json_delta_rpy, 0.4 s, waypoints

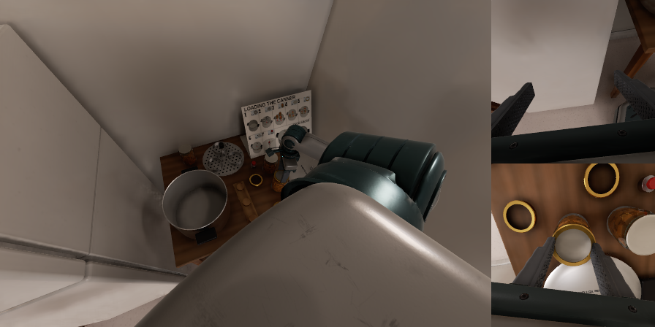R 295 -484 893, 0 0 -100, 76 -65 0, 58. L 313 374 920, 61 -27 -74, -40 -92 0, 128. Base. Head -44 56. Camera 100 -49 1635, 40 -39 -83, -70 -71 0

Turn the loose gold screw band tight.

{"right": {"position": {"x": -0.3, "y": -0.2, "z": 4.0}, "rotation": {"roll": 0.1, "pitch": 0.1, "yaw": 5.0}}, "left": {"position": {"x": 1.2, "y": -1.4, "z": 0.3}, "rotation": {"roll": 0.0, "pitch": 0.1, "yaw": 0.0}}, "base": {"forward": 0.9, "left": 0.3, "turn_left": 0.0}}
